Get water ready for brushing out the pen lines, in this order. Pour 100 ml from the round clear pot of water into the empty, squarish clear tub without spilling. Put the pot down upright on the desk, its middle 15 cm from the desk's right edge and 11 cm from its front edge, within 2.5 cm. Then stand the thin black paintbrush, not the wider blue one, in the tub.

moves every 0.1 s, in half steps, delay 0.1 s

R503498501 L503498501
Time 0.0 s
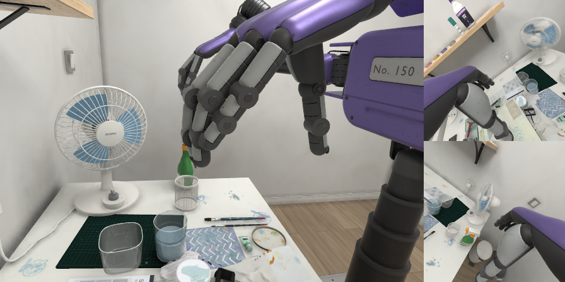C519 R502531485500600500402500482168t526481716i537682718m507683719r478684713l451681680e560502603 L520529338500600500598500518168t526519716i537318718m507317719r478316713l451319680e606488238

hold
Ri501500500m501500500r500482502l500496502 L503498501
Ri503500500m502500500r501428488l503461511
Ri504500500m503500500r503399448l510407492
Rm503500500r504420408l513398442
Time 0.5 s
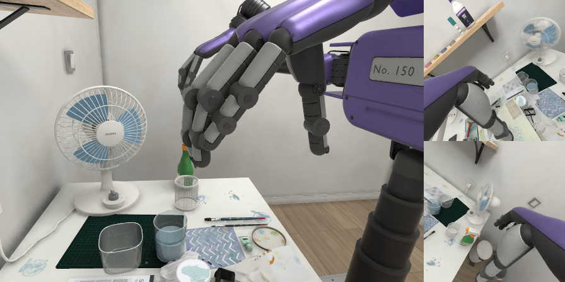C519 R502531485500600500402500482168t526482716i539682718m509683719r478626707l453650690e560502603 L520529338500600500598500518168t526519716i537318718m507317719r478316713l451319680e606488238

Rr504466429l508440421
Rr501495469l501487443
Rl500501480
Rr500500496
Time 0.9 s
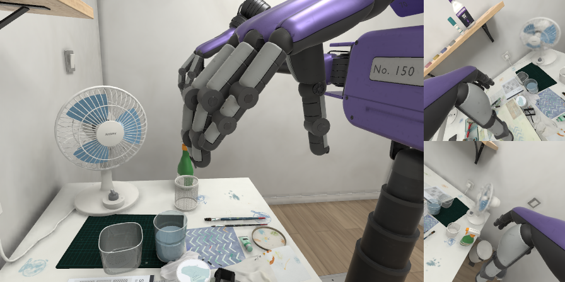C519 R502531485500600501402500482168t526481716i541682718m511683719r482569623l462566610e560502603 L520529338500600500598500518168t526519716i537318718m507317719r478316713l451319680e606488238

Rl501501497 Li499500500m500503500
Rr500500496l501501497 Li497500500m500534497r500518502l500504502
Rr500500497 Li493500499m501576474r501572489l503539511
Rr500501497l500501498 Li492500499m503591433r503601448l510593492
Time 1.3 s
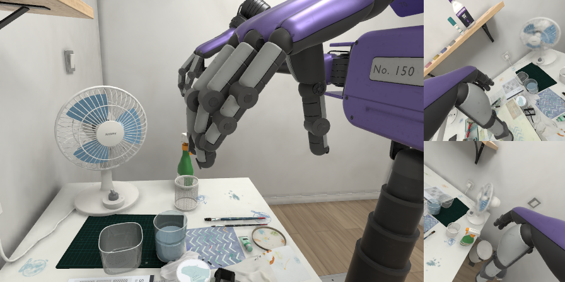C519 R502531485500600500402500482168t526481716i541682718m511683719r483569618l463567606e560502603 L520529338500600500598500518161t526519716i534318718m507344717r478332714l451324683e606488238

Li494500499m503562428r504581408l512602442
Li497500500m503523452r504534429l508560422
Lm501505482l502513443
Lm500501490l501499481
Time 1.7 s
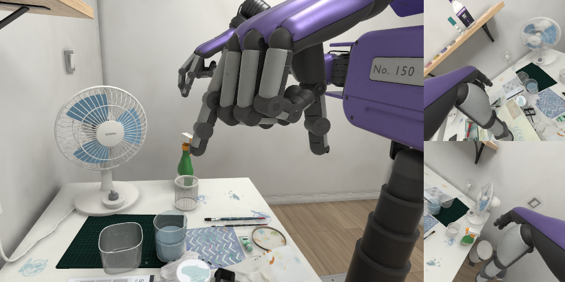C519 R502531485500600500402500482168t526481716i541682718m511683719r483570616l463568604e560502603 L520529338500600500598500519122t526519716i527317717m511424639r482431624l463435619e606488238

Rt500501500i500498501m500499500 Lm500500493r500500496l501500496
R504500495498502501500t500502501i500497501r500500499 Ll501500497
R503504486496502500500t500507502i500494501m500496500r500500496l501501497 Lr500500496
R502512468492504502500t500503501i501499500m500499500r500500499l501500500 Lr500500497
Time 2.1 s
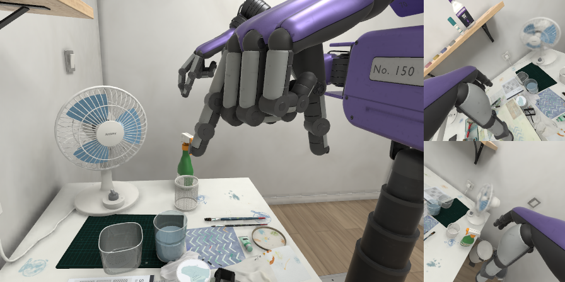C519 R502531484499600499401499483168t526484717i541679719m511682719r483570616l463568604e560502603 L520529338500600500598500518122t526519716i527318717m511424630r483431620l463433607e606488238

R500522453488510503500t500507502i500498501m500497501r500500499l501500499 Lr500499497l500499498
R500532434484514505500t500503500i500498500m500496500r500500502l500500502
R500538420478516506500t500503500i500495500 Lr500499498l500499499
R501544413476516507500t500501499m500496499 Ll500499499
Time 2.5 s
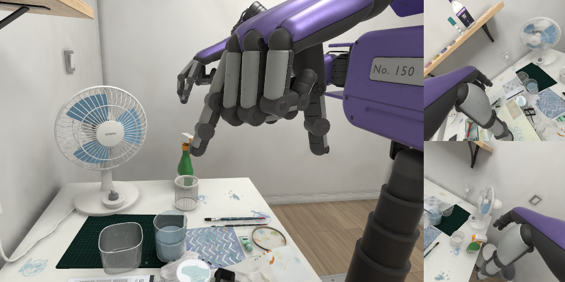C519 R501537472496599489400496492159t526490718i541675720m511677719r483570615l463569604e556506598 L520529338500600500598500518122t526519716i527318717m511424630r483430616l463432605e606488238

R500548411475518508500t500502500i500497500m500495500e463552450
R498552409474518507500t500504500i500496500m500495500
R500554411474518507500t500502500i500499500m500498500l501500500
R499556414472518508500t500508501i500497500m500496500r500501496l501500497
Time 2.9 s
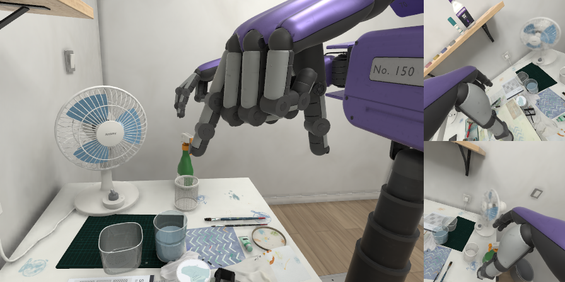C519 R499548451489595471401490508151t526494718i541670720m511672719r483570616l462569604e547516588 L520529338500600500598500518122t526519716i527318717m511424630r483430616l462432604e606488238

R499558414472520508500t499500500i500501500m500499500r500500499l501500500
R499560414472520508500t500506501i500497501m500496501r500500498l500500499e480584433
R497564415470520509500t500500499i500497499m500496500r500500502l500500502e489586432
R495566416470520509500t500501499i500491499m500495500e496594432
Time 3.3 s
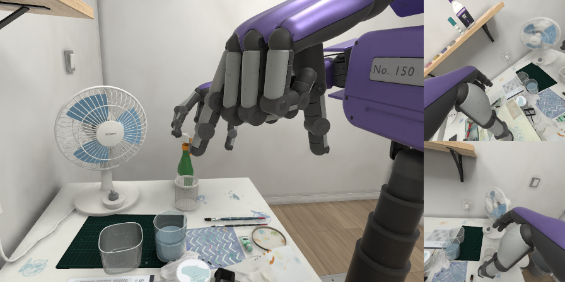C519 R497560430477586455404488526144t526499719i541668720m511668720r483570614l463569603e541532573 L520529338500600500598500519122t526519716i527318717m511424630r483430616l462432604e606488238

R497568418470520509500t500501499i500498499m500496500e503598425
R495570419470522509500t500504500i500495500m500495500e511600425
R496574420470522509500t500505500i500495500m500495500e520602425
R493578424469524510500t500505500i500494500m500495500e527600425
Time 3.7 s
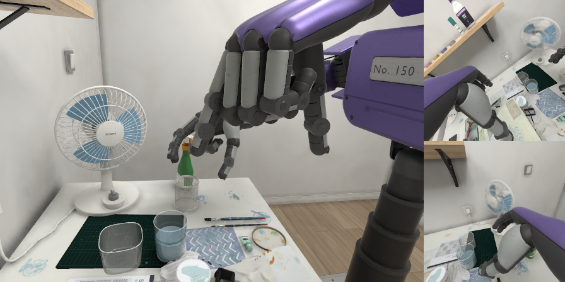C519 R494575411464573442410491543134t526501718i541661719m511662719r483571616l463569605e541552556 L520529338500600500598500519122t526519716i527318717m511424630r483430616l462432604e606488238

R493578427467524508500t500504500i500495500m500495500e533598424
R494572433472520508500t500504500i500495500m500495500e535586431
R495562447476518507500t500505500i500495500m500495500e533568442
R496546463483514506500i500494500m500495500e526548458
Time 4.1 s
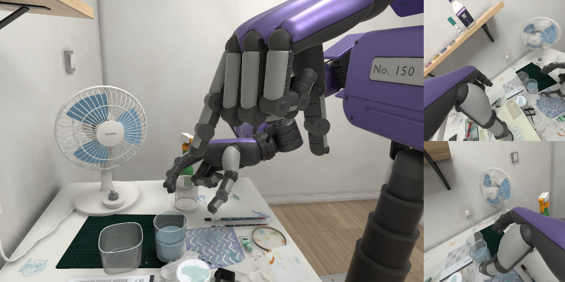C519 R491590395450556434419497559122t526507718i541654719m511655719r483571616l463569605e547573539 L520529338500600500598500518122t526519716i527318717m511424630r483430616l462432604e606488238

R498530478488508503500t500504500m500495500e518530475
R499514491t500504500
Rt500504500
R501498502500500500500t500504500i500498500m500498499r500500499l501500499
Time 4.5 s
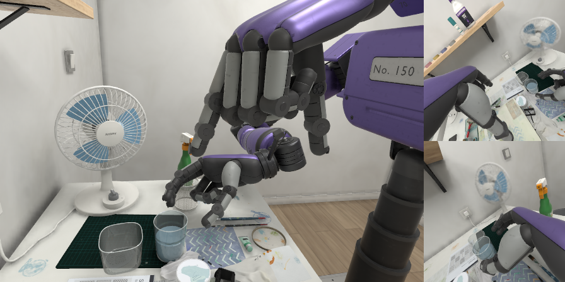C519 R490595390445550433423500564111t526512718i541649719m511650719r483571616l463569605e551580532 L520529338500600500598500518122t526519716i527318717m511424630r483430616l462432604e606488238

Rt500507500i500496500m500495499r500500495l501500495
R502500499t500501500i501501500m501500500r500499500l501500500
R500502496r500500502l500500502
R494508490
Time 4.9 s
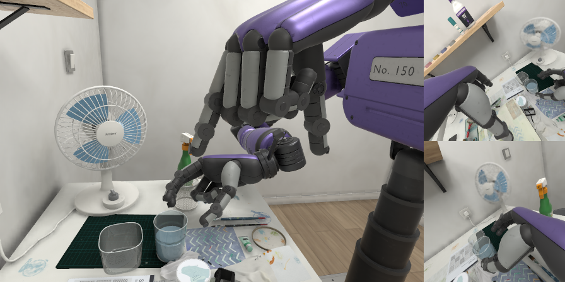C519 R490595390445550433423500564105t526517718i542648719m511648719r483570614l463568603e551580532 L520529338500600500598500518122t526519716i527318717m511424630r483430616l462432604e606488238

R486516481m500501500
R479524470
R477526467502500499500e495500468
R477526467e495498468
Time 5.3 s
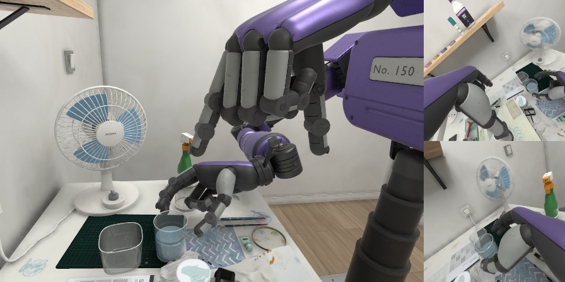C519 R486600385445550433423500563108t526515718i542649719m511649719r483571616l463569604e552582529 L520529338500600500598500518122t526519716i527318717m511424630r483430616l462432604e606488238

R481522472e498500473
R487516480e499502479
R494508490e497500488
hold
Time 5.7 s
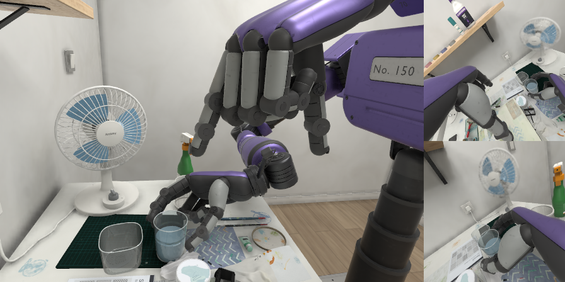C519 R482605379445550433423500564108t526515718i542649719m511649719r483571616l463569604e551582523 L520529338500600500598500518122t526519716i527318717m511424630r483430616l462432604e606488238

hold
hold
hold
hold
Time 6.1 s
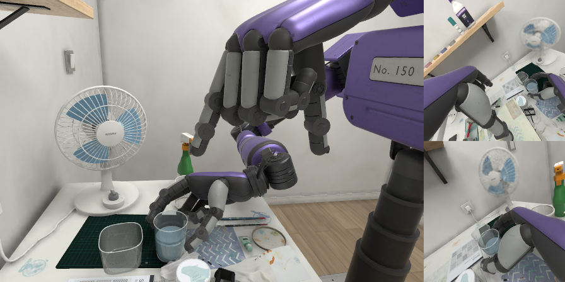C519 R482605379445550433423500564108t526515718i542649719m511649719r483571616l463569604e551582523 L520529338500600500598500518122t526519716i527318717m511424630r483430616l462432604e606488238

hold
R504496500
hold
hold
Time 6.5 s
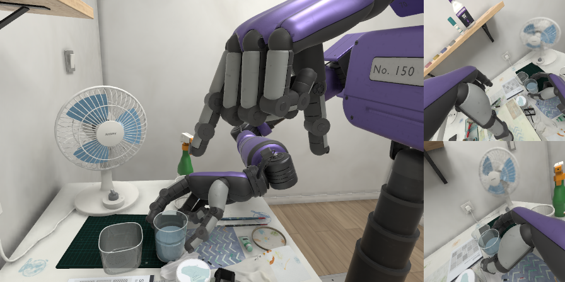C519 R482605379445550433423500563108t526515718i542649719m511649719r483571616l463569604e551582523 L520529338500600500598500518122t526519716i527318717m511424630r483430616l462432604e606488238

Rt500501500i500498500m500499500
Rt500505500i500494500m500495500
hold
Rt500504500i500494500m500495500
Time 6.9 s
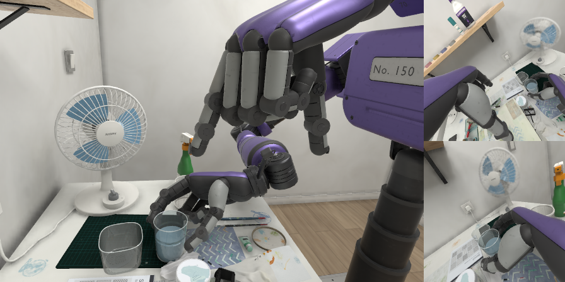C519 R482605379445550433423500564101t526518718i542645719m511646719r483571616l463569604e551582522 L520529338500600500598500518122t526519716i527318717m511424630r483430616l462432604e606488238

Rt500504500i500495500m500495500
Rt500504500i500495500m500495500
Rt500504500i500495500m500495500
Rt500504500i500495500m500495500
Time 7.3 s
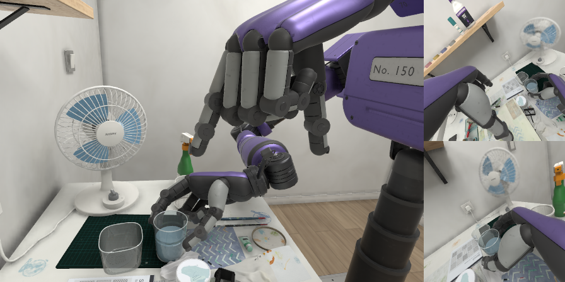C519 R482605379445550433423500564090t527523718i542638719m511640719r483571616l463569604e551582522 L520529338500600500598500518122t526519716i527318717m511424630r483430616l462432604e606488238

Rt500504500i500495500m500495500
Rt500504500i500495500m500495500
Rt500504500i499500500m500495500
Rt500504500m500495500
